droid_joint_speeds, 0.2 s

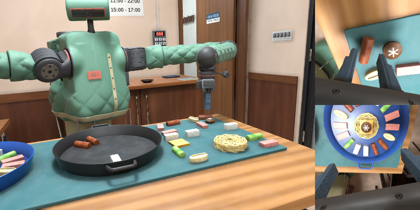R joints 154 87 -128 117 -75 111 -148, 534 -568 291, 0 0 -100, 0 -100 0, 110. L joints 96 63 -96 128 92 -87 115, 603 273 68, 0 -1 -100, 77 -64 1, 34. Torso joints 571. Base. Camera 1332 -497 313, -80 56 -22, 58 81 -5

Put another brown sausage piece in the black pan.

[0.00, 0.01, 0.00, 0.00, 0.00, 0.00, 0.00, 0.00, 0.03, 0.00, -0.12, -0.02, -0.01, 0.06, 0.00, 0.69, 0.004, 0.000, 0.000, 0.00]
